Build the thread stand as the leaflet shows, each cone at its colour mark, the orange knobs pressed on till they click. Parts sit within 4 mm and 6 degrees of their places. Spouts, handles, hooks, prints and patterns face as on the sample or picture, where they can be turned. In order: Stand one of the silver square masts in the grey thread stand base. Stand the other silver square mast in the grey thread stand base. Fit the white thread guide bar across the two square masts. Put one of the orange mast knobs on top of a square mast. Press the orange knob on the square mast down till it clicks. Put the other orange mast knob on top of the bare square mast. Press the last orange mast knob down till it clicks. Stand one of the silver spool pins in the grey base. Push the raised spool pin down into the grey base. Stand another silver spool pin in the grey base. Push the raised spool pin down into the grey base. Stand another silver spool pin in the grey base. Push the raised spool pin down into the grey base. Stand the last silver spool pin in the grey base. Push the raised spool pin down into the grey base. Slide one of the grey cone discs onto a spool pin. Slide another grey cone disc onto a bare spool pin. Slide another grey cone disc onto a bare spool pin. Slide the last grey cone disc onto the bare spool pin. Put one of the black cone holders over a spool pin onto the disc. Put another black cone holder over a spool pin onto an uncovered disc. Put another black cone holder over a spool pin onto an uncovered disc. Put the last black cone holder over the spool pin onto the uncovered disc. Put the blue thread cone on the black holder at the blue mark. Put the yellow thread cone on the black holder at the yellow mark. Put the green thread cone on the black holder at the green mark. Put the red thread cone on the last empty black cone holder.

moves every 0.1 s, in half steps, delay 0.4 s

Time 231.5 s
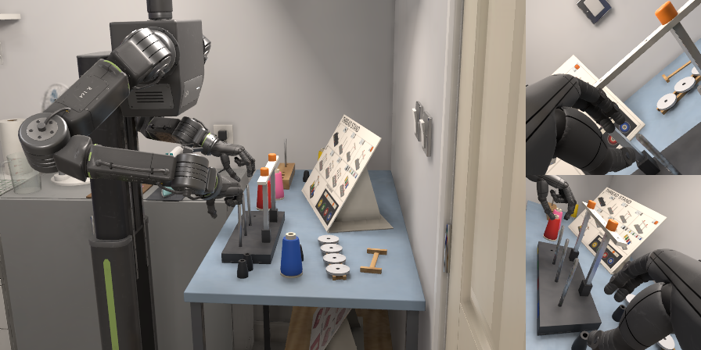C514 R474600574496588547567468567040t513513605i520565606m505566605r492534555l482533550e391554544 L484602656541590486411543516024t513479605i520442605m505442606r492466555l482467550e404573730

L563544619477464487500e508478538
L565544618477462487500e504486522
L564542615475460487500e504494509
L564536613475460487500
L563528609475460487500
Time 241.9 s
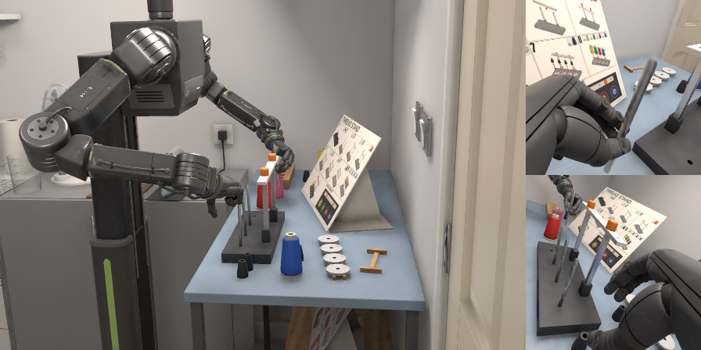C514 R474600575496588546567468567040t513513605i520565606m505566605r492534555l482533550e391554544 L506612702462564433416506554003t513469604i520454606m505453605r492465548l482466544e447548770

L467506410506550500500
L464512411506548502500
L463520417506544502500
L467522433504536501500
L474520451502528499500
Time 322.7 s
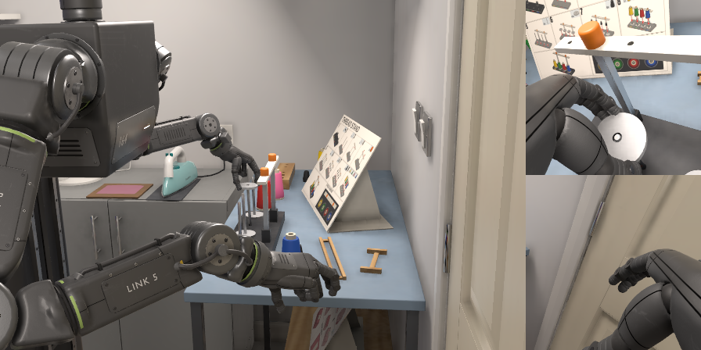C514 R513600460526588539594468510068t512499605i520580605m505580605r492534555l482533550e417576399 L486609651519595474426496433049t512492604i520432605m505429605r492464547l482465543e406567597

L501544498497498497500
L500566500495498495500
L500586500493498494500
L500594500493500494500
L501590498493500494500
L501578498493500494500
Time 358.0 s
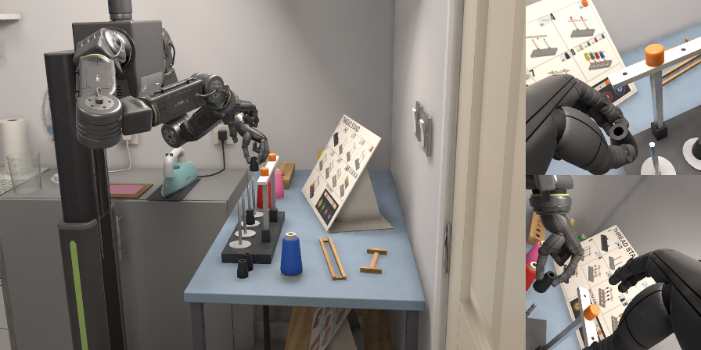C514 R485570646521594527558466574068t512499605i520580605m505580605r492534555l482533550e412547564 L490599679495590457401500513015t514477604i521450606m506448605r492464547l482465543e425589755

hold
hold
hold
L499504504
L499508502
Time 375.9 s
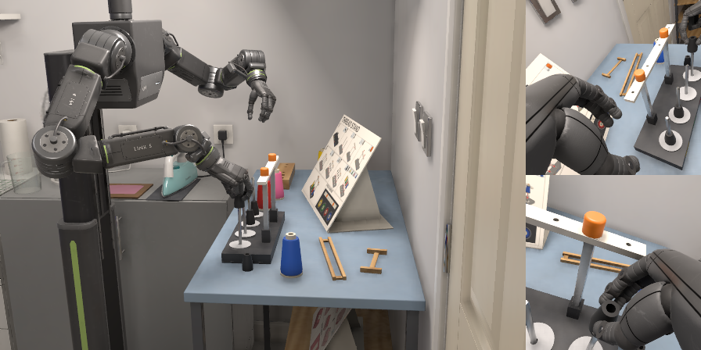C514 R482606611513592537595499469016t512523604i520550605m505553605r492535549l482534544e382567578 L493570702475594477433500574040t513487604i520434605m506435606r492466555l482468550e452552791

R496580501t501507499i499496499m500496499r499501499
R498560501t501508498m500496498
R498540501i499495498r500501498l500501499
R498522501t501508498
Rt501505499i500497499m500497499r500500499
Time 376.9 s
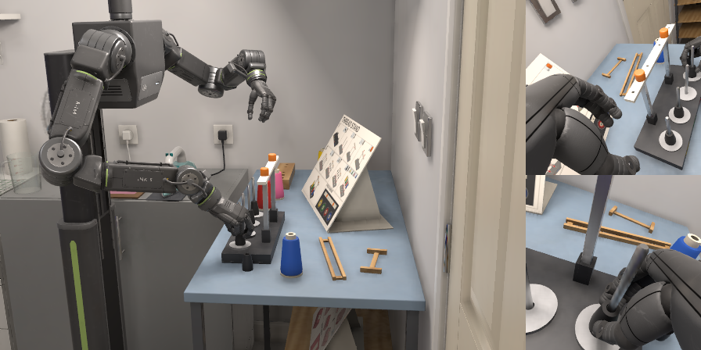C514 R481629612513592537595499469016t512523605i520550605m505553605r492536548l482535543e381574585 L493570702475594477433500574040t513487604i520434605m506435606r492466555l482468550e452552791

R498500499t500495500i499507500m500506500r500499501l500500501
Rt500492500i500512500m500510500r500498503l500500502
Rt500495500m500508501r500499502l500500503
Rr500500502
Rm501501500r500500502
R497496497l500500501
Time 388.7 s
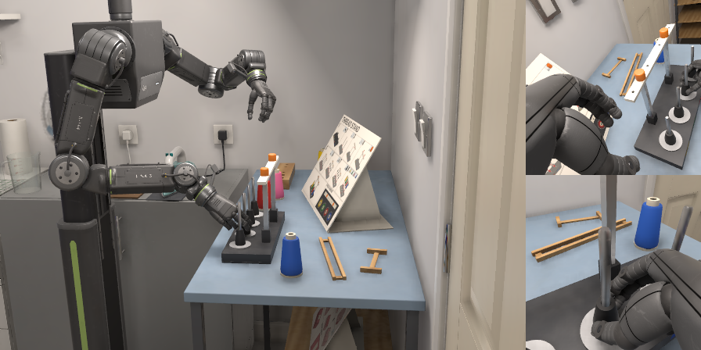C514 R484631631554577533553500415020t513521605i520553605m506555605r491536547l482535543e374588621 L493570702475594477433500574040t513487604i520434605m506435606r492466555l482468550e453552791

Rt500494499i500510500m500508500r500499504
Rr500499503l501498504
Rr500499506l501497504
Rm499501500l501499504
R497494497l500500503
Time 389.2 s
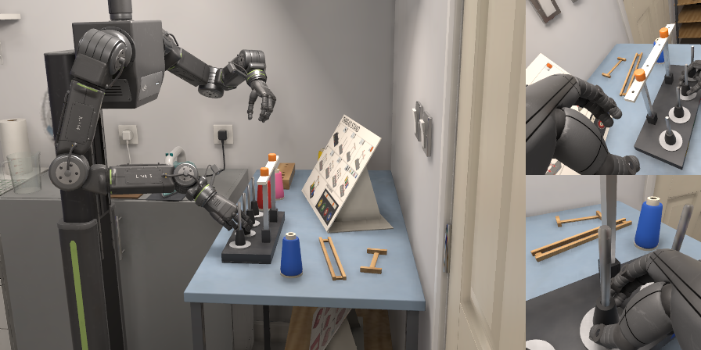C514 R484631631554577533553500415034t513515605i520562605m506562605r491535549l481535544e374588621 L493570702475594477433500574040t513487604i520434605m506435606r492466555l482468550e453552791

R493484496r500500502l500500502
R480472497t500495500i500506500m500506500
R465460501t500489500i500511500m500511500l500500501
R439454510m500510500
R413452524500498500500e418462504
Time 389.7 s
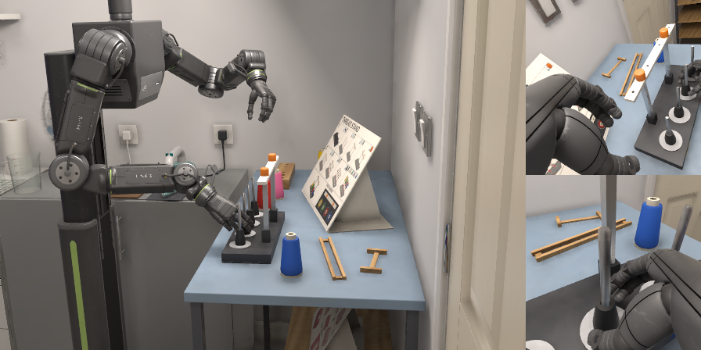C514 R483630630554577533553500415038t513514604i520565605m505564605r491534555l482533549e374587620 L493570702475594477433500574040t513487604i520434605m506435606r492466555l482468550e453552791

R394464531e403450513
R388480531e400442518
R401494512
R424500483501498498500
R453500444
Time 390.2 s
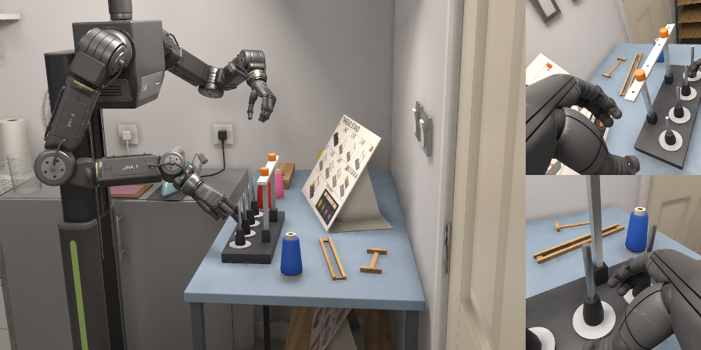C514 R471622633553578534554500416059t513503604i520575605m505575605r491534555l482533550e361582620 L493570702475594477433500574040t513487604i520434605m506435606r492466555l482468550e452552791

R482496406500496500500
R508490382e511468385
R527486366500496500500e530468369
R542484364e544466369
R550482364501498498500
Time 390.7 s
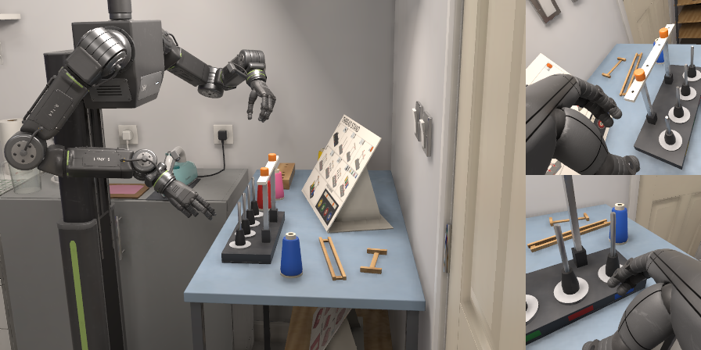C514 R456621628553577534555500416059t513503604i520575605m505575605r491534555l482533550e348572616 L492570702475594477433500574040t513487604i520434605m506435606r492466555l482468550e453552791

R557480368500498500500
R563480370500498500500
R570482374500498500500
R577486378500498500500e583456409
R587488389e594464422
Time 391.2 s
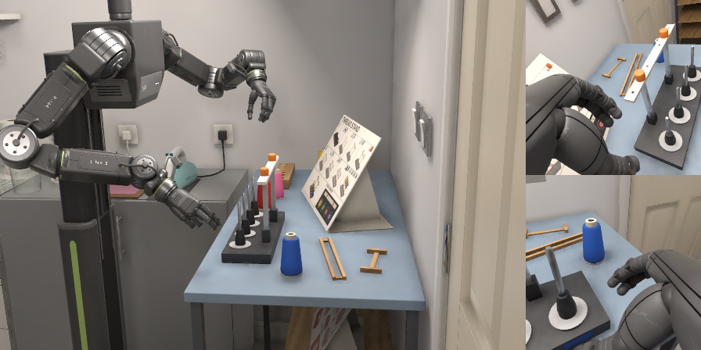C514 R464618601552577536557500418060t513503604i520575605m505575605r491534555l482533550e357565590 L493570702475594477433500574040t513487604i520434605m506435606r492466555l482468550e453552791

R597496404498498499500e602476437
R603504429e604496460
R601512457e602516483
R588516481
R565516497
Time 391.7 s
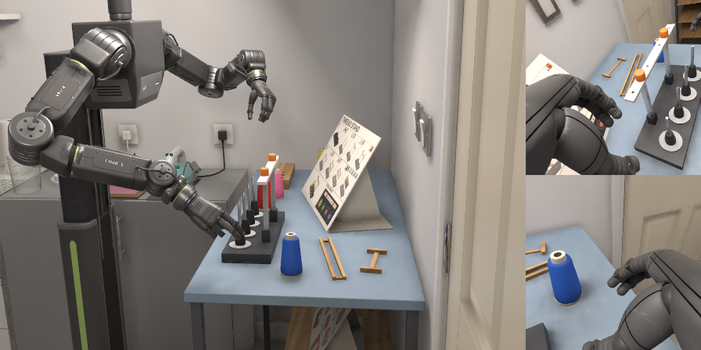C514 R481616577552577538559501419060t513503604i520575605m505575605r491534555l482533550e375557572 L493570701475594477433500574040t513487604i520434605m506435606r492466555l482468550e453552791

R540512505
R519506507500498500500
hold
hold
R499498502
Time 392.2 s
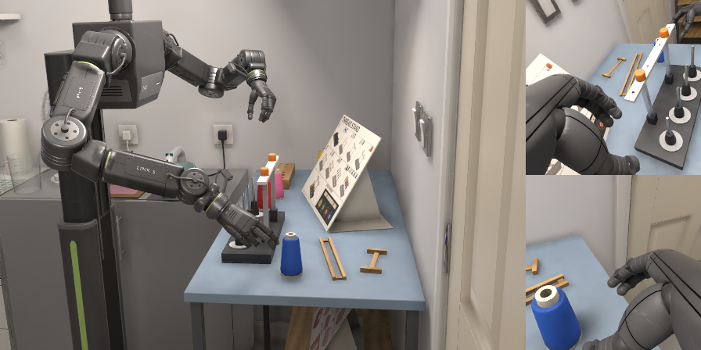C514 R498619571552577538559500419060t513503604i520575605m505575605r491534555l482533550e391561571 L493570702475594477433500574040t513487604i520434605m506435606r492466555l482468550e453552791

hold
R499500502
R506504508
R516510517
R530518527
R542524535499502498500
R548526538
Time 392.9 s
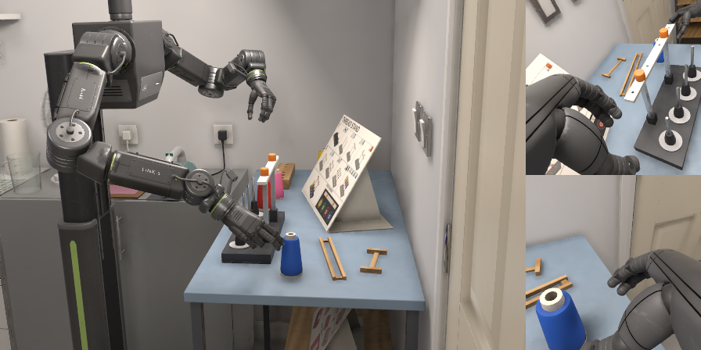C514 R499620572551577538559500420060t513503604i520575605m505575605r491534555l482533550e392561571 L493570702475594477433500574040t513487604i520434605m506435606r492466555l482468550e452552791

R546526538t500505500i500497500m500497500
R539520532t500507500i500495500m500495500
R529516524500500500500t500507500i500495500m500495500
R517510515t500506500i500495500m500495500
Rt500505500i500495500m500495500
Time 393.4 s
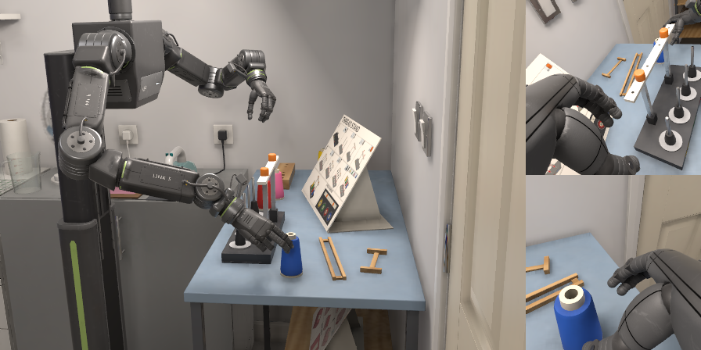C514 R508625578552577538559500419058t513504604i520575605m505575605r491534555l482533550e399569578 L493570702475594477433500574040t513487604i520434605m506435606r492466555l482468550e453552791

Rt499504500i500495500m500495500
Rt499504500i500495500m500495500
R499498502t500500501i500495500m500495500
Rt500498500i500495500m501500500
Ri500495500m500501500
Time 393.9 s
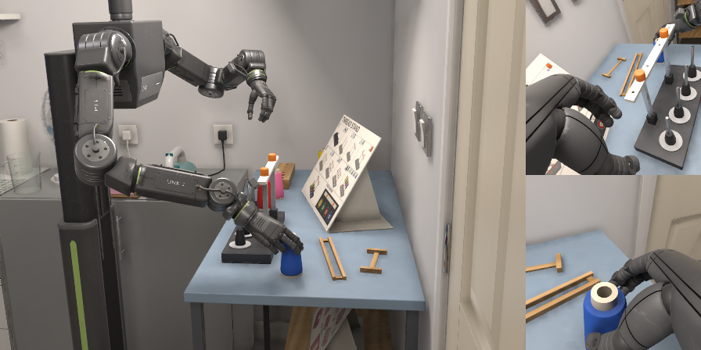C514 R512627581552577538559500419042t513512604i520567605m505567605r491534555l482533550e403572581 L493570702475594477433500574040t513487604i520434605m506435606r492466555l482468550e452552791

Rt500504500i499500500m500499500
Rt500510499i500499499m500496499r500500499l501500499
Rt501514498i499497499m500493498r500500497l501500498
Ri500494499
Ri499493499m500493498l501500498
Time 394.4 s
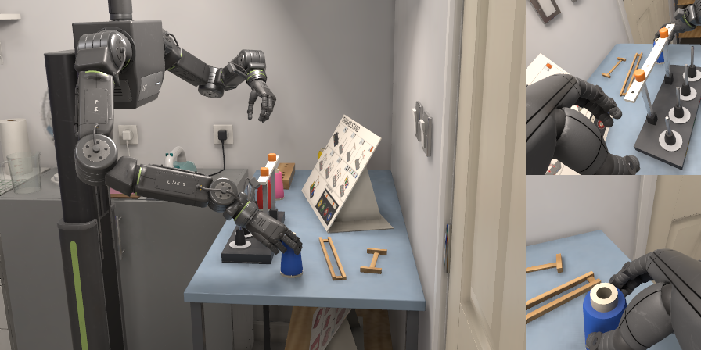C514 R512627581552577538559500419039t513511604i520562605m505565605r491534555l482533550e403572581 L493570702475594477433500574040t513487604i520434605m506435606r492466555l482468550e452552791

R498496501r500500498l501500498
R497496503t500512498m500493499r500500498
Rr500500498l500500498
hold
Ri500494499r500500498l500500498
hold
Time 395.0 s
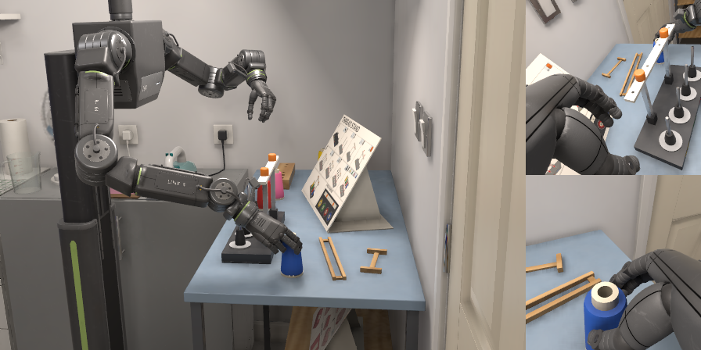C514 R512627581552577538559500419036t513514604i520562605m505564605r492534552l483533547e403572581 L493570702475594477433500574040t513487604i520434605m506435606r492466555l482468550e452552791

hold
R498488499t501512498r500501498l500501499
R498472501500498500500
R494446500500494500500
R487424503500490500500e487446449
R474406505500482500500e479422432
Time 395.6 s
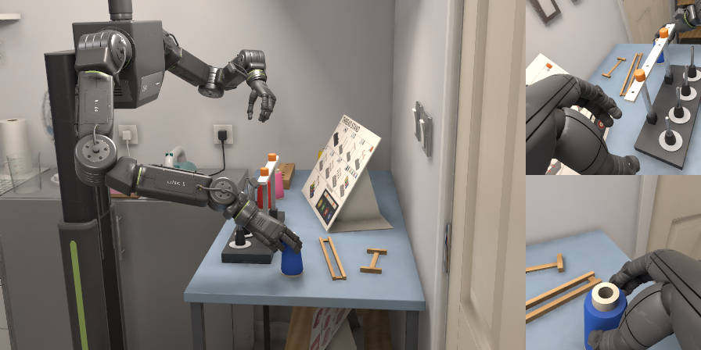C514 R512627582552577538559500419036t512514604i520562605m506564605r492534549l482533544e403572581 L493570702475594477433500574040t513487604i520434605m506435606r492466555l482468550e452552791

R459400507499474502500e471402424
R440406513499464502500e461384423
R422416518499458502500e458366426
R411424521498454501500e461344431
R404430523498454501500
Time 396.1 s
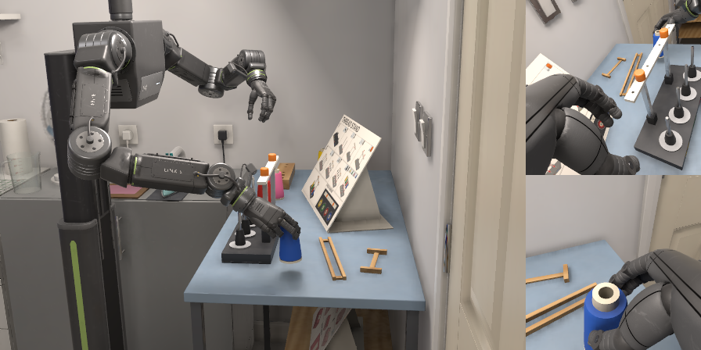C514 R510614582550577541564500423036t512514604i520562605m506564605r492534548l482534543e399561571 L493570702475594477433500574040t513487604i520434605m506435606r492466555l482468550e452552791

R416442525499460502500
R432454527499466502500
R446462531499472502500t502512498r500501499l500501499
R450466532501474502500
R448466538501474502500
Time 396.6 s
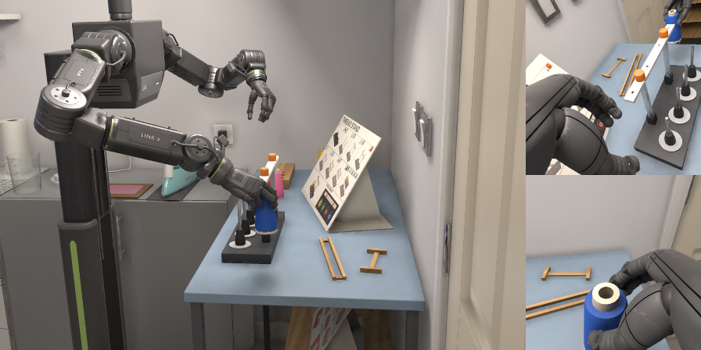C514 R492597585534578552584499446036t512514604i520562605m506564605r492534548l482534543e391532558 L492570701475594477433500574040t513487604i520434605m506435606r492466555l482468550e452552791

R445466547501476502500
R451472551499478502500
R464480546499484502500
R479488530
R489494516
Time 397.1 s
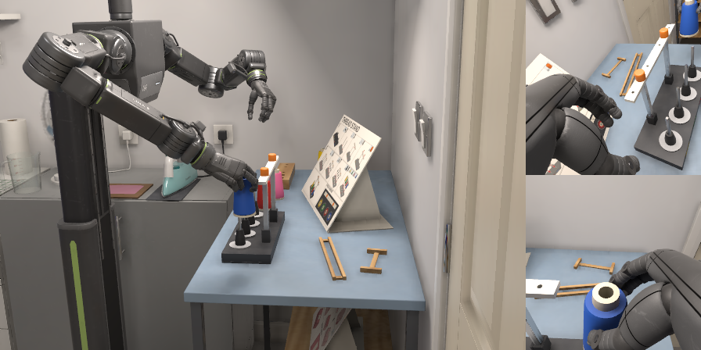C514 R482590593524578557593500462036t513514604i520562605m506563605r492535547l482535542e394512556 L493570702475594477433500574040t513487604i520434605m506435606r492466555l482468550e452552791

hold
hold
hold
R501498513e513498499
R504500524
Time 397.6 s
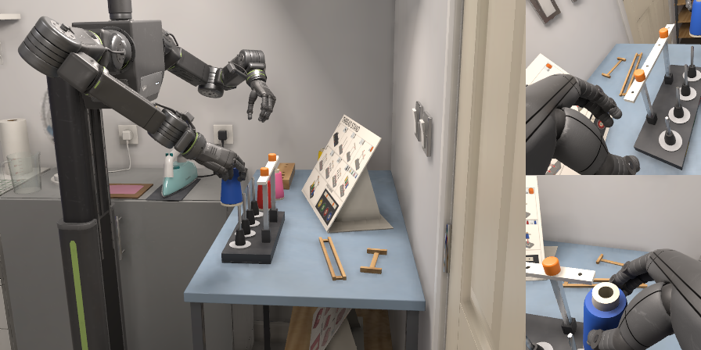C514 R477588599519579559595500469036t513514604i520562605m506563605r492535547l482535542e393508556 L493570702475594477433500574040t513487604i520434605m506435606r492466555l482468550e452552791

R511502544
R517506559501500498500
R515510558e525544499 Le502500499
R511514544e525536499 Le502500501
R505518526e525522501 Le502500499
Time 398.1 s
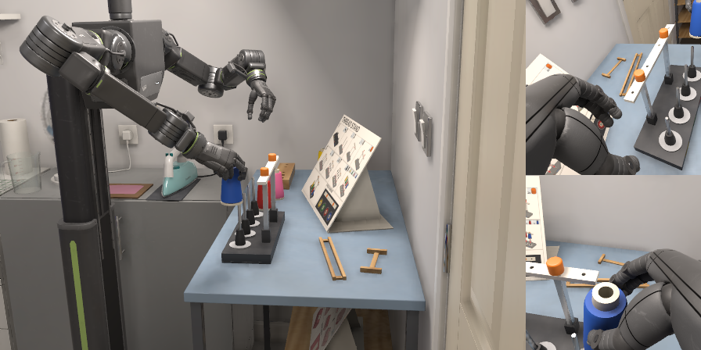C514 R478588602519579559595500469036t513514604i520562605m506563605r492535547l482535542e395509556 L492570702475594477433500574040t513487604i520434605m506435606r492466555l482468550e452552791

R502520515e525516499
R500520506e521510500
R499518504
hold
hold
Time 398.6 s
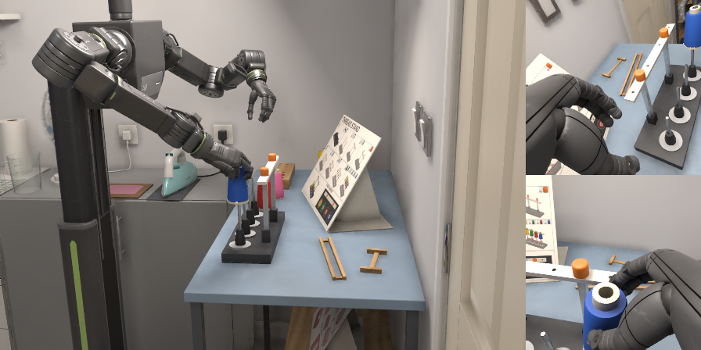C514 R481591610519579559595500469036t513514604i520562605m506563605r492535547l482535542e400515556 L493570702475594477433500574040t513487604i520434605m506435606r492466555l482468550e453552791

hold
hold
hold
R496508499e516496500
R498522499e537490502
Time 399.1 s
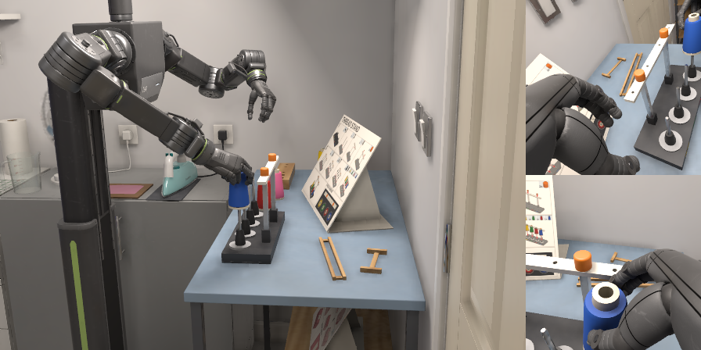C514 R481594611519579559595500469036t513514604i520562605m506563605r492535547l482535542e402516556 L493570702475594477433500574040t513487604i520434605m506435606r492466555l482468550e453553791

R496540499e570476509
R498536501e572472510
R497524503
R497508503
hold
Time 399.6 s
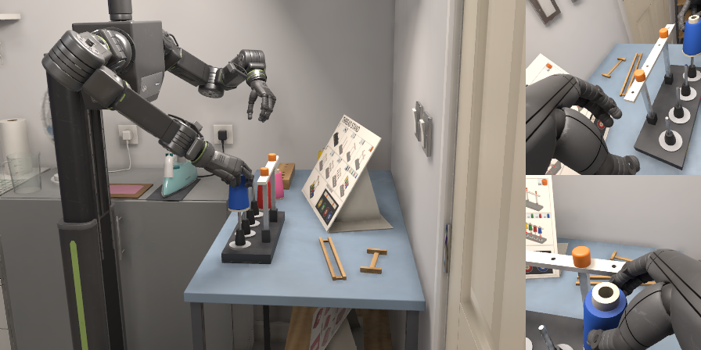C514 R481597610519579559595500469036t513514604i520562605m506563605r492535547l482535542e407514556 L492570702475594477433500574040t513487604i520434605m506435606r492466555l482468550e453552791

hold
hold
hold
R499502502e504504501 L498504501e503510497
R499514502e502516501 L498516501e502522499
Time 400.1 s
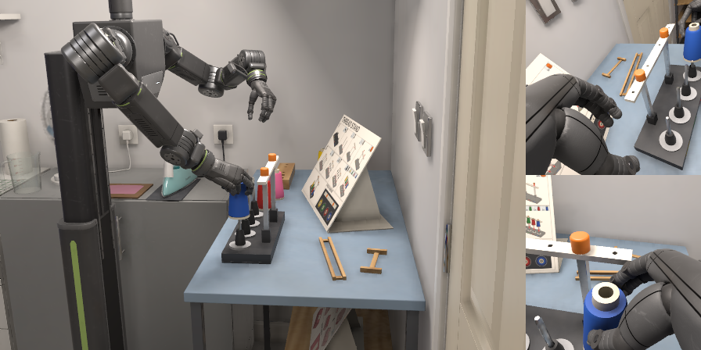C514 R481600610519578559595500469036t513514604i520562605m506563605r492535547l482535542e413512557 L492570702475594477433500574040t513487604i520434605m506435606r492466555l482468550e452552791

R498532501e502534501 L498534501e501538498
R498552501e508548502 L498550501e499550498
R498564501e513554504 L498564501e496558499
R498566501e512556503 L498566501e498562499
R498564501e508556502 L499564502e498562499
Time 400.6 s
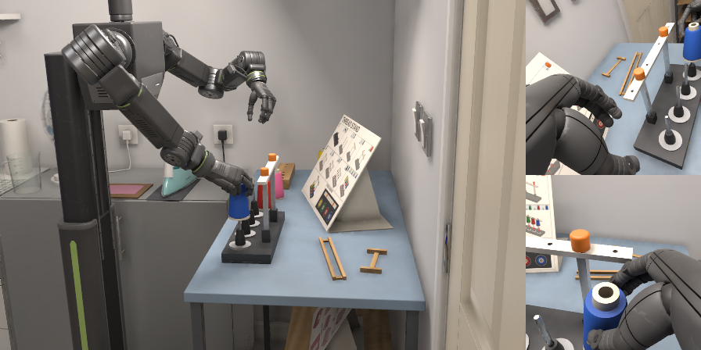C514 R481603611519579559595500469036t513514604i520562605m506563605r492535547l482535542e413514557 L492574702475594477433500574040t513487604i520434605m506435606r492466555l482468550e452555791

R498558501e500558500 L498558501e502560499
R498546501e490556497 L498544501e505554497
Re492536498 L498526501e505536497
hold
L498502501
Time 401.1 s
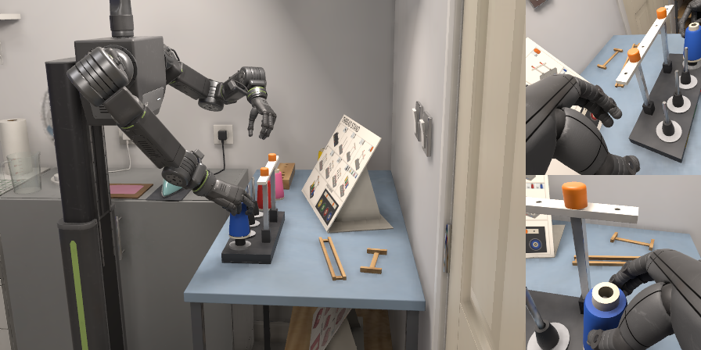C514 R481616610519579558595500469036t513514604i520562605m506563605r492535547l482535542e415526558 L493586702475594477433500574040t513487604i520434605m506435606r492466555l482468550e452567791

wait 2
R498500499t500506500i500497500m500497499
Rt500501500i500499500m500499500
Rt500499500i500501500m500501500
Rt500499500i500502500m500502500
Rt500498500i500503500m500503500
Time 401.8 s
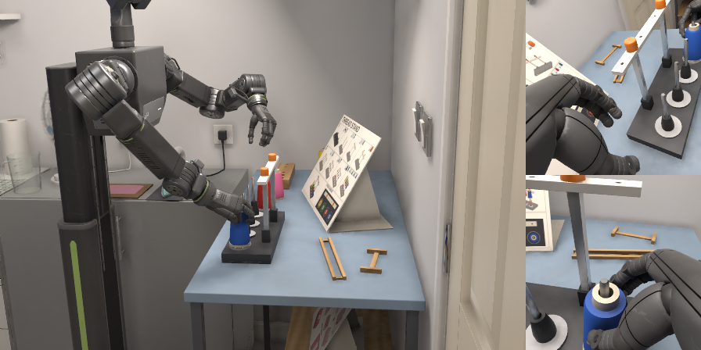C514 R481619611519579559595500469036t513514604i520562605m506563605r492535547l482535542e413531557 L492589702475594477433500574040t513487604i520434605m506435606r492466555l482468550e452571791

Rt500497500i500503500m500503500
Rt500492500i500509500m500508500r500500502l500499503
Rt500494500i500509500m500508500r500499503
Rr500499506l500498505
Rl500499502
Rl500500501
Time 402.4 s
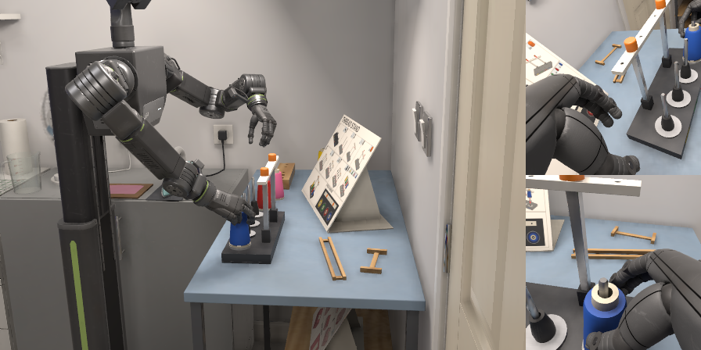C514 R481619610519579559595500469044t513510605i520566605m506567606r492535547l482535543e413531557 L492589702475594477433500574040t513487604i520434605m506435606r492466555l482468550e452571791

R498498499r500500502l501500501
R494494492r500500502
R491490481e462506494
R487480465l500500501e434508492
R484472454r500500501l500500501e415510491 Le502498501
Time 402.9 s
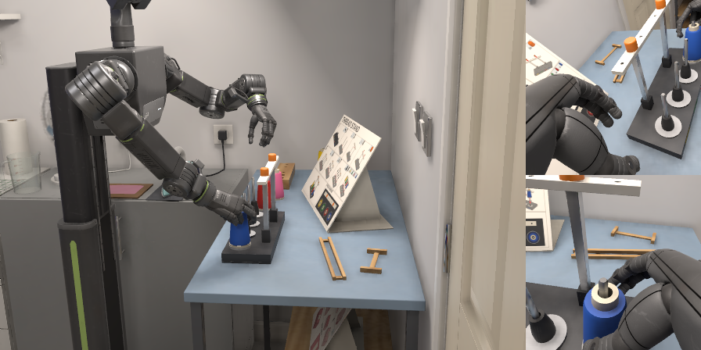C514 R481619610519579559595500469057t513505605i520574605m506574606r492534553l481533547e413531557 L492589702475594477433500574040t513487604i520434605m506435606r492466555l482468550e452571791

R484460460500498500500l500500502e424494496 Le502498499
R487448473e450472501
R492424485e470438504
R494398490e476410512
R495384495e472398517
